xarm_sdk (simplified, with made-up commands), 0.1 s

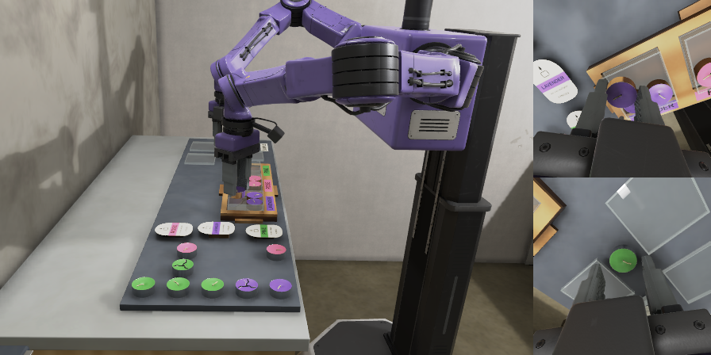R 483 -231 61, 0 0 -100, 84 -54 0, 46. L 462 153 77, 1 0 -100, -64 -76 -1, 35. Base. Camera 493 1081 454, -10 -93 -36, -100 9 4
right.set_servo_cartesian([482.5, -231.4, 60.6, -179.7, -0.2, 57.5])
right.set_gripper_position(420)
left.set_servo_cartesian([461.5, 152.6, 77.2, -179.6, -0.2, -40.1])
left.set_gripper_position(320)
base.move(0.0, 0.0, 0.0)

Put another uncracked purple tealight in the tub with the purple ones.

right.set_servo_cartesian([483.6, -233.1, 55.8, -180.0, 0.0, 57.4])
left.set_servo_cartesian([458.7, 149.2, 74.8, -180.0, -0.2, -40.2])
left.set_gripper_position(293)
